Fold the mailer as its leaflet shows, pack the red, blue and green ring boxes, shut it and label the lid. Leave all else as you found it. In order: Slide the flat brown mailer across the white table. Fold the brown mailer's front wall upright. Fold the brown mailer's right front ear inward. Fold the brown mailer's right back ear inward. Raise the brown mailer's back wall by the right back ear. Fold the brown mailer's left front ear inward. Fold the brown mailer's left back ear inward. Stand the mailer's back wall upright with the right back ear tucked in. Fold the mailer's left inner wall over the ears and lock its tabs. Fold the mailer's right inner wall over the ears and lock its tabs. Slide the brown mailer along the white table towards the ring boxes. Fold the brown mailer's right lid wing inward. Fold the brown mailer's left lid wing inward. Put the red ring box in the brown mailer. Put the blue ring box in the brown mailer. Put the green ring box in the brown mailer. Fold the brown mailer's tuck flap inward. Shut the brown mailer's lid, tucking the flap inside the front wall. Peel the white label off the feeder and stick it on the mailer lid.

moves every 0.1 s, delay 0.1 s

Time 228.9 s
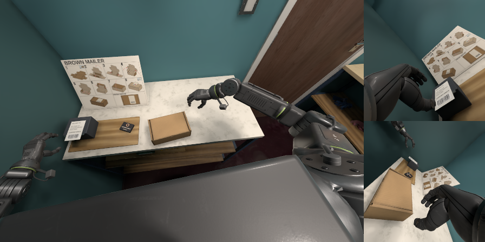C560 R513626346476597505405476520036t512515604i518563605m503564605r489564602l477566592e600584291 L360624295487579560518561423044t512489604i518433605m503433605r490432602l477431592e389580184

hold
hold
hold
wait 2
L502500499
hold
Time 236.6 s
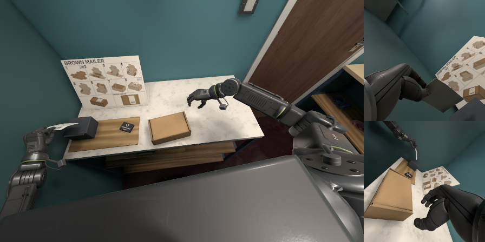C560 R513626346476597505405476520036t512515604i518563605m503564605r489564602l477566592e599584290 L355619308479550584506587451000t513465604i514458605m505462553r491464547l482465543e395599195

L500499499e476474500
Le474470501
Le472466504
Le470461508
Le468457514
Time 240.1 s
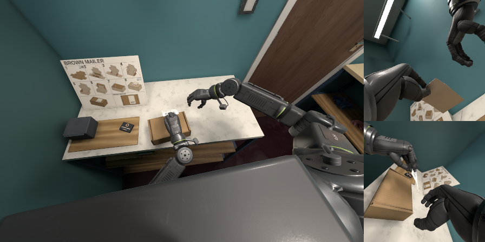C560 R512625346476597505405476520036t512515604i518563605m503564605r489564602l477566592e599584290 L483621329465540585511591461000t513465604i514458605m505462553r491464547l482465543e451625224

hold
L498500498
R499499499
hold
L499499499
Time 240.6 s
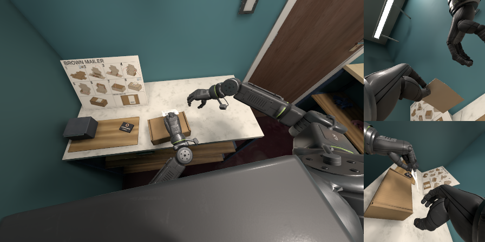C560 R512625346476597505405476520036t512515604i518563605m503564605r489564602l477566592e599584290 L483621329465541585511591461000t513465604i514458605m505462553r491464547l482465543e451625224

L499499499
hold
Lt503486495i504519491
R498500499 L499500499
R490505505500498499500 L499507499
R479513513500496498500 L500517498
R469519519500494497500 L500525496
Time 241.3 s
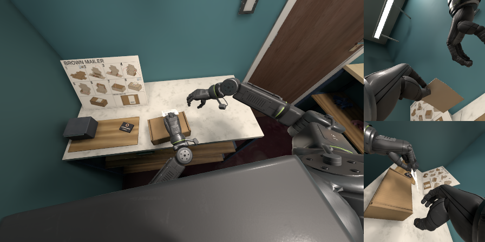C560 R511626347477597505405476520036t512515604i518563605m503564605r489564602l477566592e598585291 L483622329465540585511591461000t513465604i514458605m505462553r491464547l482465543e451625224

R463522522500493497500 L501529493
R470516517500494498500 L502529489
R481509510 L503528485
L504526482
L505526481
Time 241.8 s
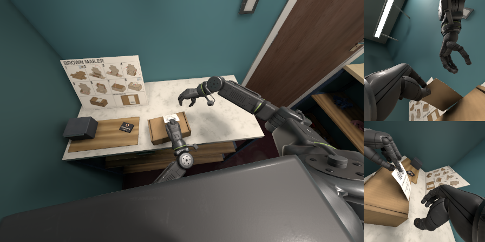C560 R501633353479598502403479512036t512515604i518563605m503564605r489564602l477566592e585590299 L484633325465540585511591461000t513465604i514458605m505462553r491464547l482465543e451625224

L505526481
L504525481
L503519485
hold
hold
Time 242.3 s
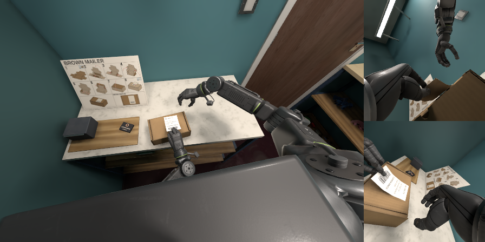C560 R501633354479598503403479512036t512515604i518563605m503564605r489564602l477566592e584591299 L486642319465540585511591461000t513465604i514458605m505462553r491464547l482465543e451625222

hold
hold
L499500499
hold
hold
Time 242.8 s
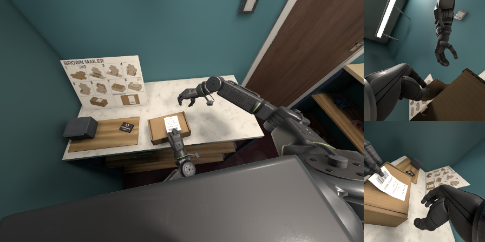C560 R501633354479598503403479512036t512515604i518563605m503564605r489564602l477566592e584591299 L486643318465541585511591461000t513465604i514458605m505462553r491464547l482465543e451625221

R499499498
hold
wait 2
R486504490499500496500 L500499501500499499500
R474509481499500492500 L500499502500498499500e502500507
R463513474499500489500 L500499504501497499500e503500510
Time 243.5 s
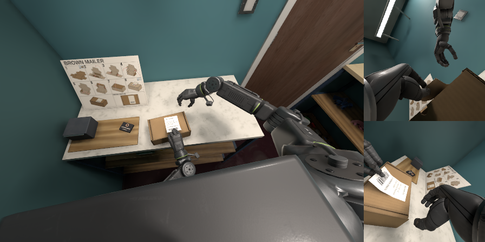C560 R499634352481598502403481512036t512515604i518563605m503564605r489564602l477566592e584591299 L486643319465541584511591461000t513465604i514458605m505462553r491464547l482465543e451625221

R459515471499500488500 L500499504501497500500e502500512
R457515470499500488500 Le502500509
R460514472499500489500
R470510479
hold
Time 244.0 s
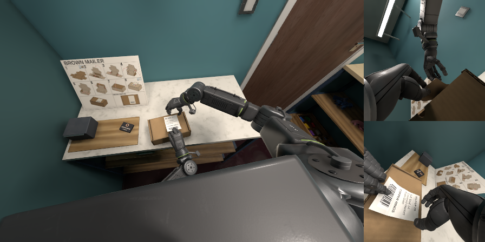C560 R484640342496600500401496513036t512515604i518563605m503564605r489564602l477566592e574593303 L486643320463540584513591462000t513465604i514458605m505462553r491464547l482465543e452625225

R493501494500500498500
hold
hold
hold
R497505497499499498500
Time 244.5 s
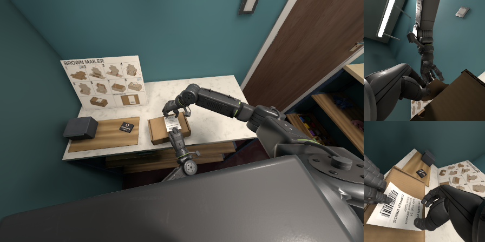C560 R481641340499600500401499513036t512515604i518563605m503564605r489564602l477566592e570594304 L486643320463540584513591462000t513465604i514458605m505462553r491464547l482465543e452625225

R495510495499499495500
R495514495
R496514496
R499514498
R500512498
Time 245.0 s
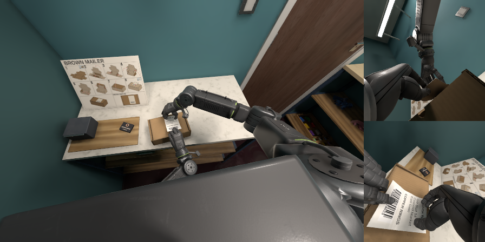C560 R481645339503600499401503512036t512515604i518563605m503564605r489564602l477566592e568595304 L486643320463540584513591462000t513465604i514458605m505462553r491464547l482465543e452625225

R500509499
hold
R501508499i500501501
Ri500502501m500503501
Rm500503502
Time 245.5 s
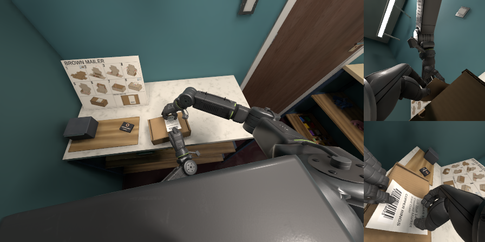C560 R480646339502600500401502512034t512515604i518562605m504562604r489564602l477566592e567596304 L486643321463540584513592462000t513465604i514458605m505462553r491464547l482465543e452625226

Ri499503501m500504502
hold
Ri499503501
Ri499504501m500505502 Lt502489496i503515494
Lt501496499i501505498
Lt500501500i500499500
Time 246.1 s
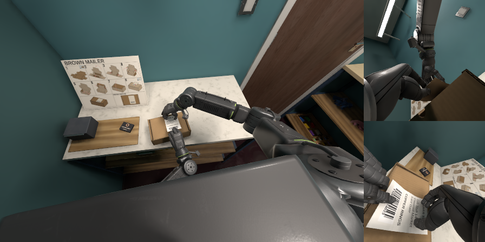C560 R480646339501600500401501512034t512515604i518562605m503562604r489564602l477566592e567596304 L486643321463540584513592462000t513465604i514458605m505462553r491464547l482465543e452625226

Ri500504501m500505502 Lt500501500
Rm500506502 Lt500501499i499497500
Ri500505501 Lt500501499i499496500
Rm500506503 Lt500505499i498487501m500500501r500501501l500501501
L499500500t500510500i498482500m500501505r500502503l500500502
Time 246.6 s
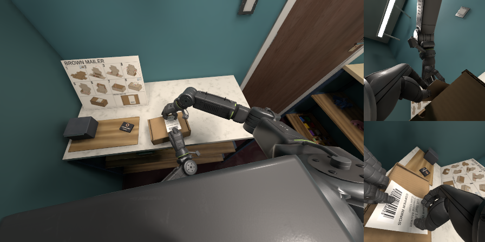C560 R480646339501600500401501512035t512515604i518563605m503563605r489564602l477566592e567596305 L486643321463540584512592462000t513469604i514458605m505462553r491464547l482465543e452625226

Lt500511500i499488499m500500505r500501505l500501503
Rm500506503 Lt500509500i500496499m500501506l501502503
Rm500507503 Lt500506500m500500503r500500502l501502504
Lr500499503
Ri499506500 Lt499504500m500500502l500500503
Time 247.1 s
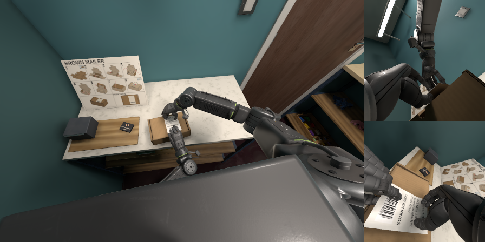C560 R480646339501600500401501512035t512515604i518563605m503563605r489564602l477566592e567596305 L486643321463540584512592462012t513478604i513444605m505463559r491466552l482467547e452625226

Lr500500502
Lm500500502r500500501
Rm499508502 Lt499504501
Lm500500501r500501501
Ri501503501m499508503 Lm500500501
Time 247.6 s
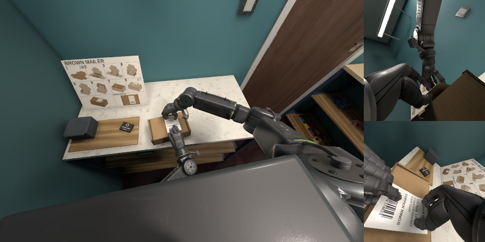C560 R480646339501600500401501512036t512515604i517565605m503563605r489564602l477566592e567596305 L486643321463540584513592462011t513478604i513445605m505463561r491465554l482467550e452625226

L500501498t499504501
Ri501502501m500508503 L500500496
L501500495
Ri501501500 L502500494
L502499493t499502500
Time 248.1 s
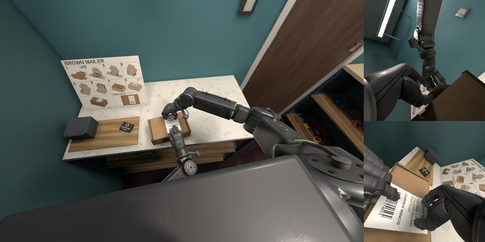C560 R480646339501600500401501512036t512515604i517565606m504563605r489564602l477566592e567596304 L486643320463540584513592462013t513479605i513445605m505463562r492466555l482467550e452625225

Rm499509502 L502499493
L501499494
Ri501500500 L501500494t501497500
Rm499510503 L501499494t501496499
Ri501499501 L501499495t501495499
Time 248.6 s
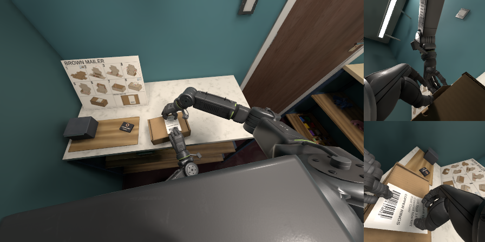C560 R480646340501600500401501512037t512515604i518566605m504563605r489564602l477566592e567596305 L487642318463540584512592462014t512480605i513445605m505463562r492466555l482467550e452625223

Ri501498501 L501499496t500497500
hold
hold
Ri501497500
hold
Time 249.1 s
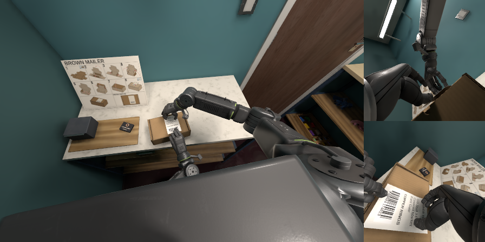C560 R480646340501600500401501512037t512515604i518566606m503564605r489564602l477566592e567596305 L488642316463540584512592462010t513476605i513445605m505463562r492466555l482467550e452625222

Ri501497499
Ri501496499
hold
Ri500498500 L499500501
L499501502
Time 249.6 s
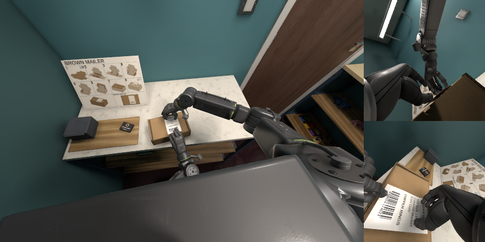C560 R480646340501600500401501512035t512515604i519563605m503564605r489564602l477566592e568596305 L488642316463540584512592462010t513476605i513445605m505463562r492466555l482467550e452625222

Ri499500500
hold
hold
hold
R500500499499500501500i499501500 L496492496499500499500t500506500i500495500
R501493496500500504500 L490484492498500499500t500509500i500491500
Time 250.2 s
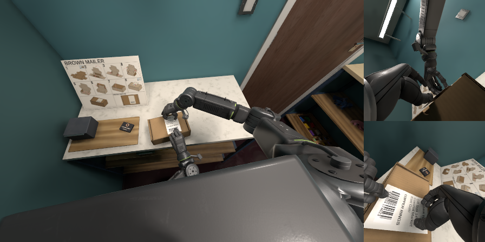C560 R480646339501600500401501512035t512515604i518562605m503564605r489564602l477566592e567596305 L488642316463540584512592462010t513476605i513445605m505463562r492466555l482467550e452625223

R505491482m500510503 L474480488495500498500
R508493468500500503500i500501500m500507502 L457481487493500497500
R507499468m501496499 L445482486492500496500
R505506478m501492498 L439482486492500496500
R502511491m500492497 L437483487492499496500e466489463
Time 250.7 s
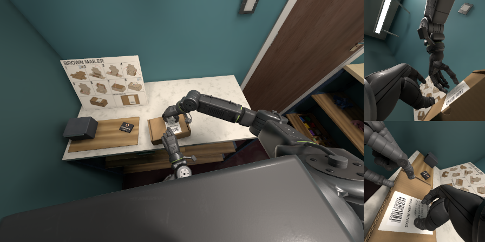C560 R482644332497600500401497512040t512515604i517563605m503572608r489564602l477566592e574597300 L478636312464547580515588455023t513484605i513436605m505463562r492466555l482467550e444624212

R500513497m500495498 L437483488491499496500e468487464
R500510499 L437483488491499496500
R500506499 L441484488492500496500
R500499499 L456488491494500497500
R501491497
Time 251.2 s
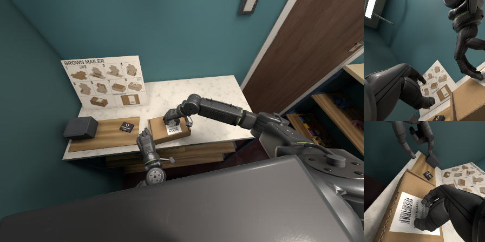C560 R483646331497600500401497512036t512515604i517564605m503564605r489564602l477566592e574598300 L453630308467559574520581445023t513485605i513436605m505463562r492466555l482467550e430619199

R505490483
R509491469t501500500
R509499468
R506506478
R502511491
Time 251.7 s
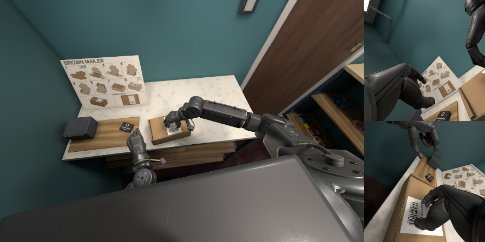C560 R484644325497600500401497512036t512515604i517564605m503564605r489564602l477566592e579598297 L447629306468562572522579442023t513485605i513436605m505463562r492466555l482467550e427617195

R500514497
R500510499
hold
R501506499
hold
